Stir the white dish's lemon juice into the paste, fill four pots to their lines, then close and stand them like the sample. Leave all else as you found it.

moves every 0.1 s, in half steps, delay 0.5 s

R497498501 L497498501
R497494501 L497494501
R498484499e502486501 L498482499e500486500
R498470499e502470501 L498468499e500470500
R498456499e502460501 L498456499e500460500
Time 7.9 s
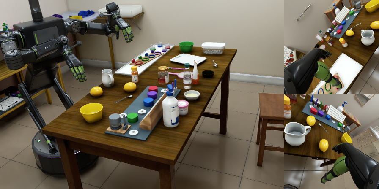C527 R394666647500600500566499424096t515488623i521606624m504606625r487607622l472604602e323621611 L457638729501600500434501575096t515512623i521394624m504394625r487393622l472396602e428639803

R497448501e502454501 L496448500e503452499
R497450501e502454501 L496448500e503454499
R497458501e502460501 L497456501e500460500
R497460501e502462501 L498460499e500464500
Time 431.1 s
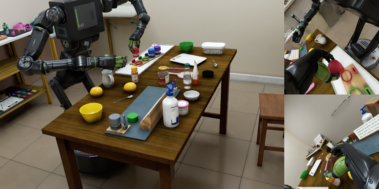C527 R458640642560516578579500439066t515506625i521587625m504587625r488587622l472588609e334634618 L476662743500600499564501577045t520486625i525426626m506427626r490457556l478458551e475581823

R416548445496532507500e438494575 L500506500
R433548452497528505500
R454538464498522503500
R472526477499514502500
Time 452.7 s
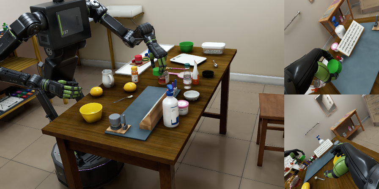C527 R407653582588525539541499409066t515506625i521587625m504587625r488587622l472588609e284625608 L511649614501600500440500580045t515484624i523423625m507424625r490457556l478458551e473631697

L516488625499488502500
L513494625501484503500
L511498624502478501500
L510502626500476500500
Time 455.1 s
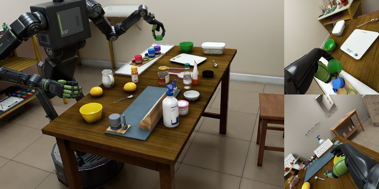C527 R407653583588525539541499409066t515506625i521587625m504587625r488587622l472588609e284625607 L519649772500600499415500447045t517484624i524423625m507424625r490457556l478458551e434639774

L487526590502422501500
L487526590502422501500
L487528583502428501500
L488532572502436501500
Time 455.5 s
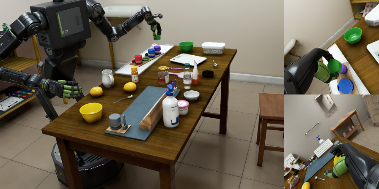C527 R407653583589525539541499409066t515506625i521587625m504587625r488587622l472588609e284625607 L516655792500600499457499410045t517484624i524423625m507424625r490457556l478458551e436641772

L491536555502450501500t501465490m499517495
L495538536502466501500
L497534517502482501500
L498524503502494501500
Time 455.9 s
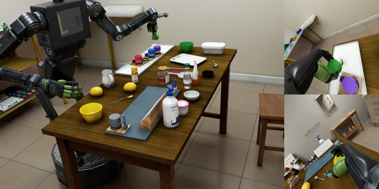C527 R407653583589525539541499409066t515506625i521587625m504587625r488587622l472588609e284625607 L513660812501600499512499401045t517484624i524423625m507424625r490457556l478458551e444639770

L498514496
hold
L501500498
L501498498
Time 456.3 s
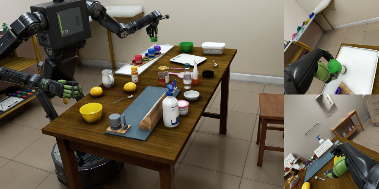C527 R407653583588525539541499409066t515506625i521587625m504587625r488587622l472588609e284625607 L511668824501600499543499410045t516484624i524423625m506424625r490457556l478458551e453634769

hold
hold
hold
hold
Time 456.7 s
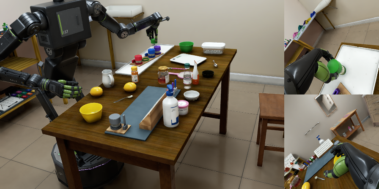C527 R407653583588525539541499409066t515506625i521587625m504587625r488587622l472588609e284625607 L511671824500600500544500410045t516483624i524423625m506424625r490457556l478458551e453634768

L500496496
L500496493
hold
hold
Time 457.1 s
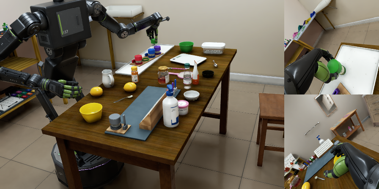C527 R407653583588525539541499409066t515506625i521587625m504587625r488587622l472588609e284625607 L511671824500600500544500410045t516483624i524423625m506424625r490457556l478458551e453634768

L499496497
hold
hold
hold
